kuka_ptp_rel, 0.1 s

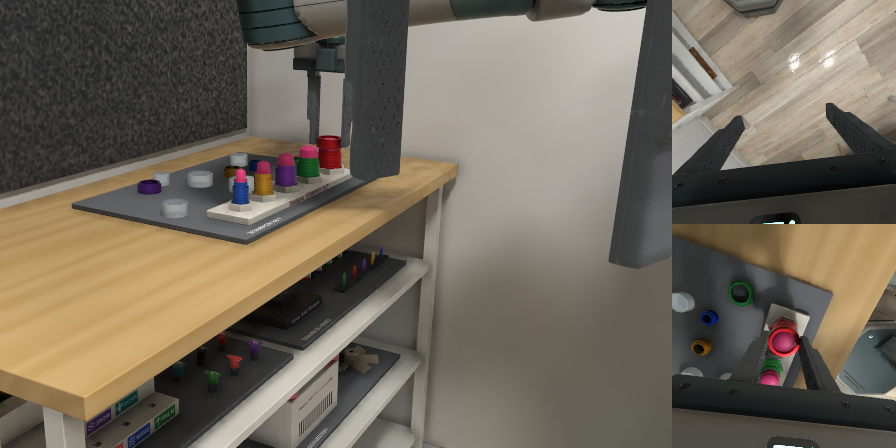R joints 78 36 95 109 99 96 -1, 135 -737 81, 1 0 -100, -57 82 0, 47. L joints 102 20 -89 69 -81 98 -129, 716 115 266, 0 0 -100, 0 100 0, 128. Torso joints 650. Base. Camera 951 310 341, -60 -74 -30, -79 62 3

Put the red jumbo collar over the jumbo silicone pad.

R: PTP_REL {A1 -0.10, A2 -0.04, A3 0.25, A4 -0.01, A5 0.14, A6 -0.16, A7 0.01}
R: GRIP(36.8)
